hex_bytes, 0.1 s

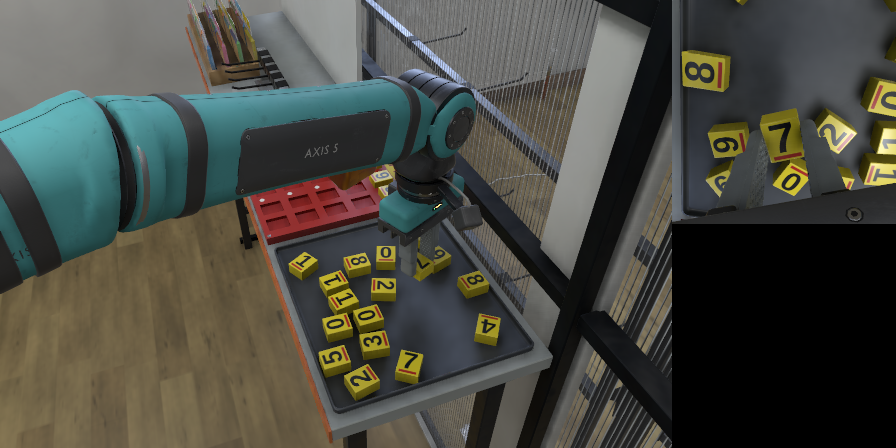R 88 547 558, 0 100 0, -74 0 -68, 27. Camera 606, -3 65 76, 100 4 0

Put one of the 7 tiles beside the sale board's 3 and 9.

7287817EE7FF8026CDFFE
